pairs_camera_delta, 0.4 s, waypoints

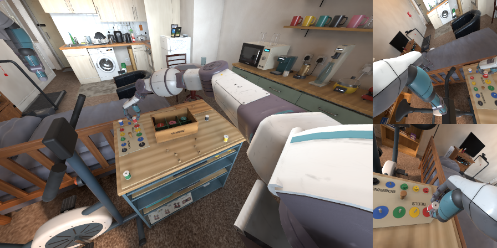R -366 -43 876, 0 77 64, -100 0 0, 19, tips 22 39 153, 33 79 154, 9 78 154. L -491 -178 413, 0 76 65, 73 44 -52, 119, tips 22 14 152, 30 -130 154, 6 -130 154. Camera 621, 0 -77 -64

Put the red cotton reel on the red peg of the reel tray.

R: position x=+0 y=+1 z=+1 rotation rx=+0.5 ry=+0.4 rz=+0.3 grip=-15 thumb thumb_x=+0 thumb_y=+7 thumb_z=-2 index index_x=+0 index_y=-4 index_z=-1 middle middle_x=+0 middle_y=-3 middle_z=-1 | L: position x=+0 y=+0 z=+0
